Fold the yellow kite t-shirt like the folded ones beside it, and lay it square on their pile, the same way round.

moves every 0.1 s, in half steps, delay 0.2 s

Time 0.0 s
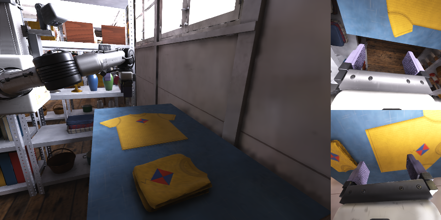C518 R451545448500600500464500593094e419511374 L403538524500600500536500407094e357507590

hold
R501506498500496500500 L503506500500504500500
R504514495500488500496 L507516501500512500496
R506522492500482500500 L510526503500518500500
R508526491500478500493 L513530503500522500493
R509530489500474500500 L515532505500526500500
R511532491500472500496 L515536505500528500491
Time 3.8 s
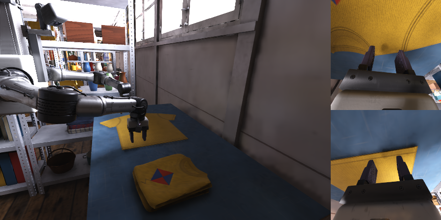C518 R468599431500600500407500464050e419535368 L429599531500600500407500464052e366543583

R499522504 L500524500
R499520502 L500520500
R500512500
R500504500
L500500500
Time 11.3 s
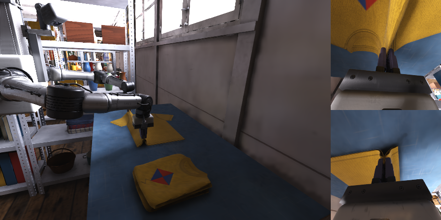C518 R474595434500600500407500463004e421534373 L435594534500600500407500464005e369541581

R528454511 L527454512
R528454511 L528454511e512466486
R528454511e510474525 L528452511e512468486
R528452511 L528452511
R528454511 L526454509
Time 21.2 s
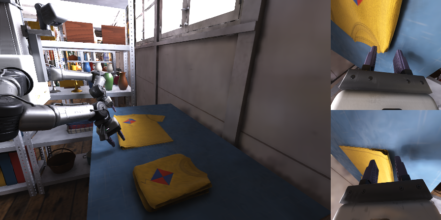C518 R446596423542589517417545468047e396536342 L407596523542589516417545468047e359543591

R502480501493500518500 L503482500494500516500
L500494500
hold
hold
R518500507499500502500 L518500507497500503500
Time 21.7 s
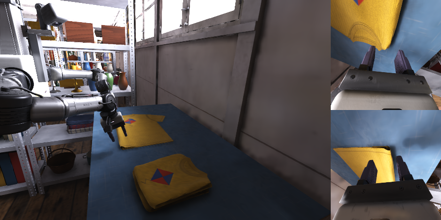C518 R447591423528595511411530465050e400533345 L408591523528595511411531466050e360539591

R535500514498500506500 L534500513498500506500
R551500520498500509500 L550500519496500507500e507490495
R556500521497500510500 L556500521497500510500
R561500523495500512500 L561500523495500512500
R566500525494500513500 L566500525494500513500
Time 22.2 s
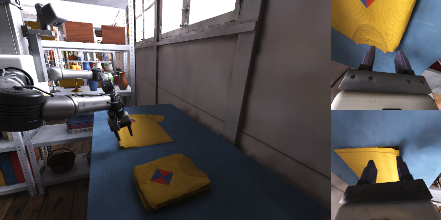C518 R455592426524597510410526465050e405533350 L416592527524597509410526465050e360538591

R569500527494500513500 L570500528494500513500
R570500528494500513500 L572498527494500513500
R570500528494500513500e544494572 L569500527495500512500
R569500527495500512500 L567500526497500513500
R563498525497500510500 L563500525495500512500
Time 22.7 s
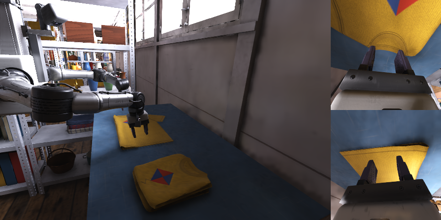C518 R472592433511599504408512464050e417533365 L433591533512599504407512464050e365538585

R558500521495500512500 L558500521495500512500
R550500519495500509500 L548502520497500510500
R540500515496500507500 L540500515498500506500
R522502508 L522500508
R507502504
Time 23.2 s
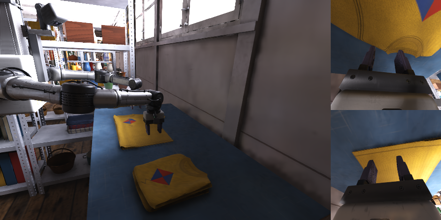C518 R488591439501600500407501463050e426533384 L449592539501600500407501464050e374539574

L500502500500500500500
hold
hold
hold
hold
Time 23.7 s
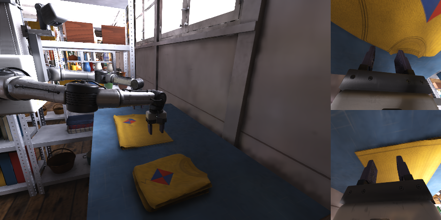C518 R490592440500600500407500463050e427534388 L451592540500600500407500464050e375539571

R503510500 L502510501
R504522501 L504520501
R505530504 L507530501
R506532505 L509532502
R508534506 L509536502
R509536505 L509536502e507512485
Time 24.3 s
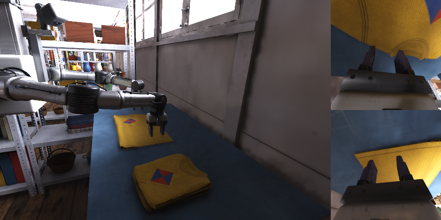C518 R490595440500600500407500463050e428536390 L451595540500600500407500464050e376541570

R507532504 L507530501
R504526501 L507524501
R503518503 L503520500
R502514501 L500516500
R500512500 L500512500
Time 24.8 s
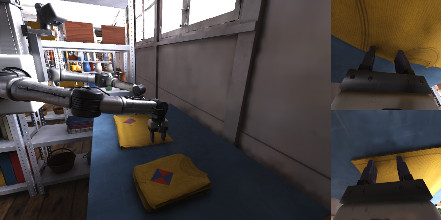C518 R492604441500600500407500463050e428540393 L454604541500600500407500464050e377545567

R500510500 L500510500
R500506500
L500504500
hold
hold
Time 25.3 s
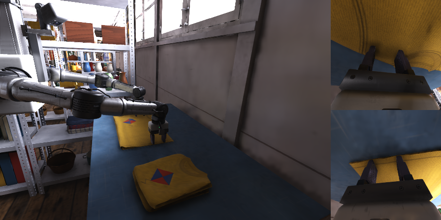C518 R493606442500600500407500463050e428542394 L454606541500600500407500464050e377546566

R498504499500500500494 L500504500500500500494
hold
hold
L497504500
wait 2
R497504497500500500496 L497504500502498501496
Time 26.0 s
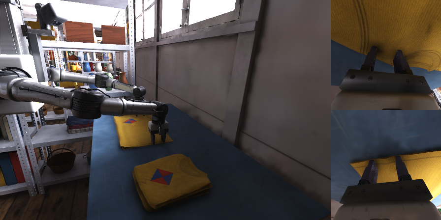C518 R493606442500600500407500463044e428542394 L454606541500600500407500464044e377547566

R494504498 L496504499
R494504498500500500495 L493504499500500500495
R493506496e500494494 L491504498
R493504496499500502495 L491504498500500500495
R491504495 L491504498
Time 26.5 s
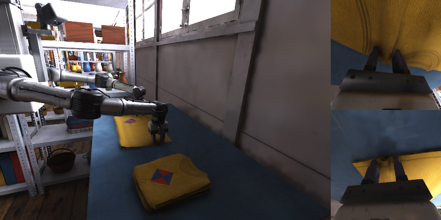C518 R492606441501600500407501463036e428542394 L454606540500600500407500464035e377547566

R491506498500500500496 L491504498500500500496
R491506498 L491504498
R491504498502500501495 L491504498500500500495
R490504497 L491504498
R493506496500500500495 L493504499499500502496
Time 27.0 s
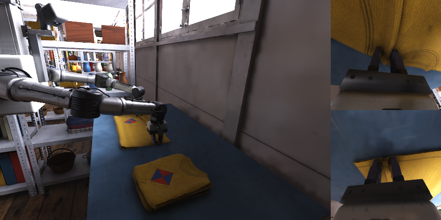C518 R491606441501600500407501463027e428541392 L452606540501600500407501464026e376547568

R493506496 L491504498
R493504496499500502495 L491504498502500501495
R490504497 L491504498
R493506496500500500496 L491504498500500500496
R493506496 L491504498
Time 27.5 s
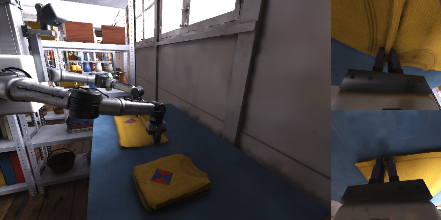C518 R490606441500600500407500463013e428541391 L451606539500600500407500464013e376547569

R491504498500500500497 L493504499500500500497
R490504497 L493504496
R491506495 L491504498
R493506496 L491504498
R493504496 L493504499
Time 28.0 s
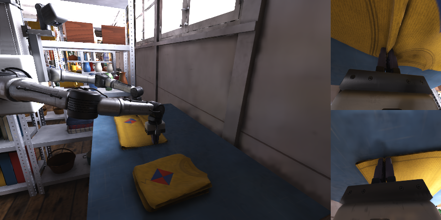C518 R488606440501600500407501463005e427540389 L450606539501600500407501464005e375547570

L494504500499500502490
hold
hold
R495488496 L494488500
R495470493 L493470502
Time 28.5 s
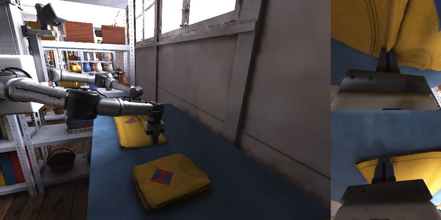C518 R488606440501600500407501463005e427540388 L449606539500600499407500464004e374547571

R495460493 L493458502
R495460496 L494460500e499472510
R494460498 L493462496
R493462496 L491462498
R490464497 L490464497
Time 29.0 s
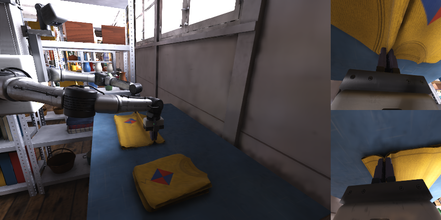C518 R486599439501600500407501463005e426537385 L447599539500600499407500464004e374543573

R488464495 L487464497
R487464494 L487464494
R484466494 L484466494
R484466494e495478485 L484466494e498492509
R484466494 L484466494e492480512
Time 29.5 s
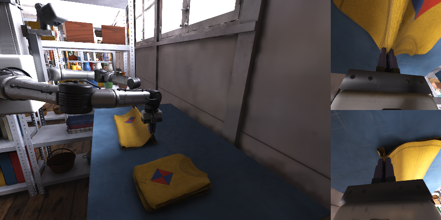C518 R484589438501600500407501463005e425533381 L445589538500600499407500464004e372538576

R481468492 L482468493e492472512
R481468492 L480468493e491474513
R478472492 L478472492e494486510
R475470492 L477470491
R477470491 L475470489
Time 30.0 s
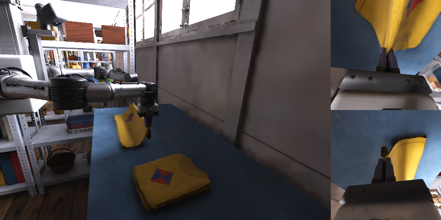C518 R479581436501600500407501463005e423528376 L440581536500600500407500464004e370532579

R475474489 L474474491
R472476489 L474476491
R472476489 L474476491
R472476489 L472476489
R472478489 L471476488
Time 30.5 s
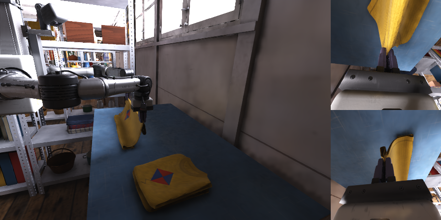C518 R472573433501600500407501463005e420525370 L433573533500600499407500464004e368529583

R471480488 L471478488
R469480487 L468482488
R469482487 L468484488
R469484487 L468484488
R466486487 L468484488
